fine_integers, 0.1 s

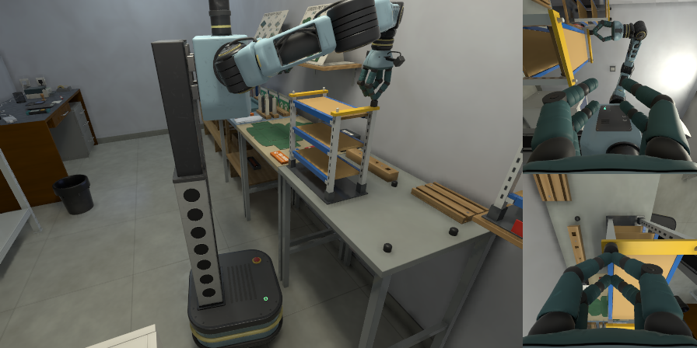R 510 -130 1149, -1 8 -100, -98 -18 -1, 0, tips 18 -3 131, 19 8 131, -19 7 130, -19 -4 130. L 329 255 1221, 17 -99 -1, -3 -2 100, 31, tips 19 23 131, 19 -23 131, -19 -23 131, -19 23 130. Base. Camera -7 -956 1350, 15 87 -47, 98 -19 -3
50992,-12967,114907,-23658,19748,911,0,1835,-286,13050,1857,798,13084,-1857,691,13014,-1857,-364,13044,32937,25501,122064,15815,1070,1537,3053,1858,2332,13136,1857,-2341,13095,-1857,-2323,13085,-1857,2279,13049,0,0,0

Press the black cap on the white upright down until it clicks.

50890,-12906,113215,-23671,19759,963,35,1835,2914,10350,1857,-3702,8684,-1857,-3709,8714,-1857,3937,8544,32898,25522,122059,15824,1076,1531,3033,1858,2328,13140,1857,-2408,13082,-1857,-2332,13080,-1857,2335,13033,-2,6,0
